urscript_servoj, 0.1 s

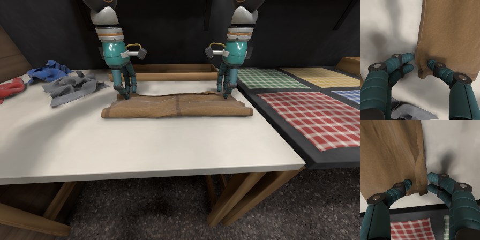R joints 103 43 -112 69 113 -60 45, 570 -178 22, 0 0 -100, 100 -10 0, 28, tips 0 -23 145, 12 21 147, -12 21 146. L joints 100 39 -106 66 109 -63 38, 579 153 22, 1 0 -100, -100 6 -1, 24, tips 0 22 145, 12 -20 146, -12 -20 146. Torso joints 471. Base. Head -3 40. Camera 193 -4 212, 77 -4 -64, -5 -100 0
servoj([1.7976, 0.7420, -1.9482, 1.2107, 1.9759, -1.0427, 0.7897]) # right
rq_move(199) # right
set_thumb([0.000, -0.023, 0.145]) # right
set_index([0.012, 0.021, 0.147]) # right
set_middle([-0.012, 0.021, 0.146]) # right
servoj([1.7525, 0.6854, -1.8440, 1.1441, 1.9010, -1.1063, 0.6632]) # left
rq_move(206) # left
set_thumb([0.000, 0.022, 0.145]) # left
set_index([0.012, -0.020, 0.146]) # left
set_middle([-0.012, -0.020, 0.146]) # left
set_torso([0.471])
set_base([0.000, 0.000, 0.0000])
set_head([-0.0508, 0.6980])

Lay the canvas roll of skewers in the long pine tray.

servoj([1.7977, 0.7415, -1.9474, 1.2083, 1.9767, -1.0443, 0.7880]) # right
rq_move(202) # right
set_thumb([0.000, -0.023, 0.146]) # right
set_index([0.012, 0.021, 0.146]) # right
rq_move(202) # left
set_thumb([0.000, 0.023, 0.146]) # left
set_index([0.012, -0.021, 0.146]) # left
set_middle([-0.012, -0.021, 0.146]) # left
set_head([-0.0490, 0.6953])
